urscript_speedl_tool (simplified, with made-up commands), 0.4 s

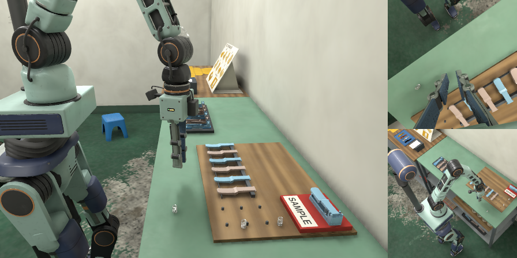R -40 353 663, 1 100 0, 27 -1 96, 21. Base. Camera 435, 0 38 93, 100 0 0

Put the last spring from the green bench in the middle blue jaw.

speedl(in_tool([-0.047, -0.222, 0.016, 0.00, 0.01, 0.08]), a=5)
rq_move(217)
set_base([0.000, 0.000, 0.000])
